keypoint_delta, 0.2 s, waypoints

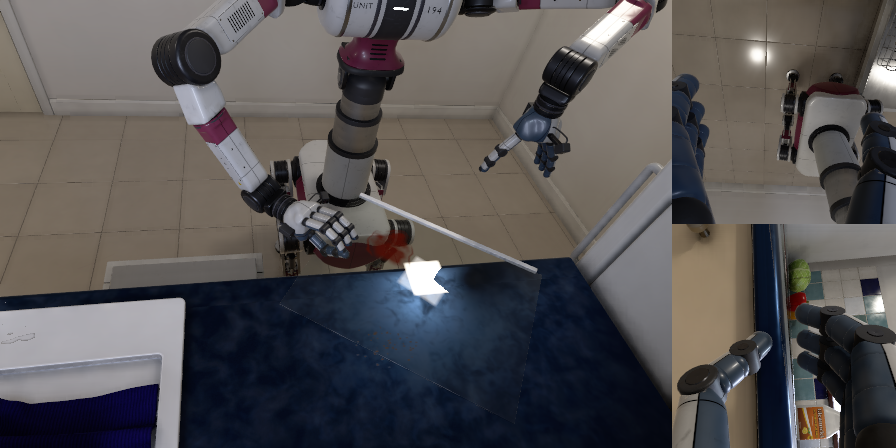R 114 714 587, 81 -1 -59, -1 -100 0, 20, tips 0 -19 145, 23 18 146, 0 18 146, -23 18 146. L 493 593 767, 0 100 0, -98 0 -18, 126, tips 0 76 145, 23 -74 147, 0 -74 147, -23 -74 147. Camera 1625, 10 74 67, 99 -14 0

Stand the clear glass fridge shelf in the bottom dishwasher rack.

R494498489502498503503507503t500500500i500500500m500500500r500500501 L500500500
